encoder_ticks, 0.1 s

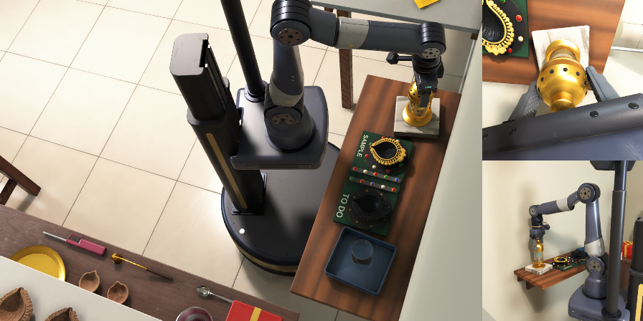R joints 0 14 88 0 78 -6, 443 1 151, 0 0 -100, -10 99 0, 69. Torso joints 400. Camera 280 -880 1514, -21 43 -88, 98 9 -19
2047,2212,3048,2049,2933,1983,69,400

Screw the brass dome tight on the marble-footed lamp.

2043,2213,3045,2044,2937,2323,59,400
